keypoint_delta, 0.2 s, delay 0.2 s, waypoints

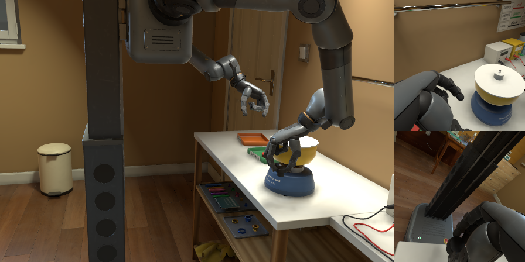R 260 357 981, 0 100 -1, -97 0 25, 24, tips 16 26 123, 25 67 125, 6 67 124, -14 43 56. L 222 264 1290, -3 84 -54, -100 -7 -6, 33, tips 17 -12 124, 27 -81 125, 6 -44 75, -13 -40 67. Base. Camera 1248, 1 25 97, 100 -3 0

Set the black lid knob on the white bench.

R497581494482501493522501510t503524492i499486496m500491496r500500500 L554482438505501501496500501t500500500i500500500m500500499r500500500 B500500500
